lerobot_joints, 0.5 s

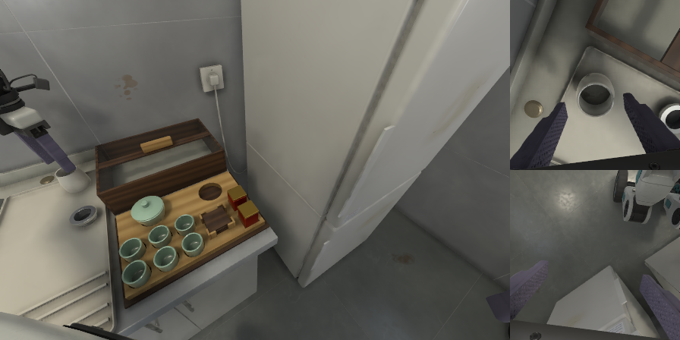R joints 6 109 19 135 121 -93 48, 270 -320 1000, 0 0 -100, 0 100 0, 128. L joints 77 73 -62 53 -103 100 -31, 424 662 902, 0 0 -100, -16 -99 0, 79. Torso joints 300. Base. Camera 150 19 1273, 70 17 -69, 23 -97 0
{"right_j1.pos": 5.9, "right_j2.pos": 109.4, "right_j3.pos": 18.8, "right_j4.pos": 135.2, "right_j5.pos": 121.1, "right_j6.pos": -92.6, "right_j7.pos": 48.3, "right_grip.pos": 100, "left_j1.pos": 77.2, "left_j2.pos": 73.2, "left_j3.pos": -61.6, "left_j4.pos": 53.3, "left_j5.pos": -102.7, "left_j6.pos": 100.4, "left_j7.pos": -31.5, "left_grip.pos": 61, "t1.pos": 299.7, "forward.pos": 0.0, "left.pos": 0.0, "turn_left.pos": 0.0}

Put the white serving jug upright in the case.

{"right_j1.pos": 5.9, "right_j2.pos": 109.4, "right_j3.pos": 18.8, "right_j4.pos": 135.2, "right_j5.pos": 121.1, "right_j6.pos": -92.6, "right_j7.pos": 48.3, "right_grip.pos": 100, "left_j1.pos": 71.1, "left_j2.pos": 73.6, "left_j3.pos": -62.4, "left_j4.pos": 53.9, "left_j5.pos": -99.8, "left_j6.pos": 94.2, "left_j7.pos": -30.8, "left_grip.pos": 61, "t1.pos": 299.7, "forward.pos": 0.0, "left.pos": -0.1, "turn_left.pos": 0.0}
